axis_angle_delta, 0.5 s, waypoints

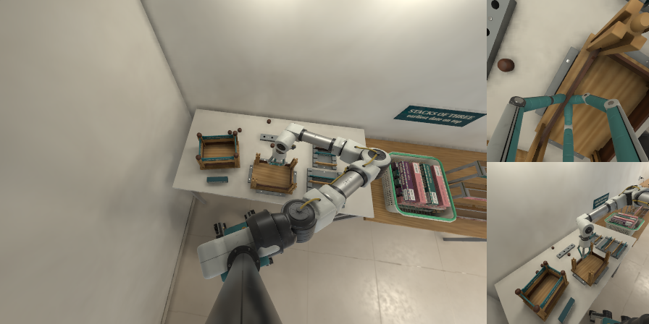R 378 -357 69, 3 0 -100, -88 48 -3, 1, tips 0 -10 199, 4 4 198, -5 4 198. Base. Camera 32 -31 1134, 36 -12 -92, -34 -94 0

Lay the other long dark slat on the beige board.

position: 0.0 0.0 -1.6; rotation: 0.23 -0.94 -0.23 0.2; gripper: 1.1; thumb: 0.0 1.7 -0.6; index: -1.7 -1.3 -0.9; middle: 1.6 -1.1 -0.8
base: 0.0 0.0 0.0
